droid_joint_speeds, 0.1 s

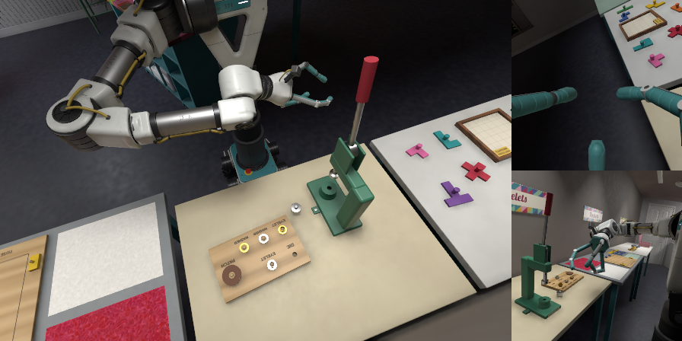R joints 85 39 -95 124 -73 25 -64, 316 189 261, -12 88 -45, 60 -30 -74, 42, tips 0 -33 200, 29 17 199, -14 8 146. Torso joints 355. Camera 828 -137 765, -53 9 -84, 30 95 -8

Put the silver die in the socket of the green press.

[-0.35, 0.14, 0.30, -0.13, -1.09, 0.59, 0.76, 0.76, 0.000, 0.000, 0.000, 0.000, 0.000, 0.000, 0.000, 0.000, 0.000, -0.006]
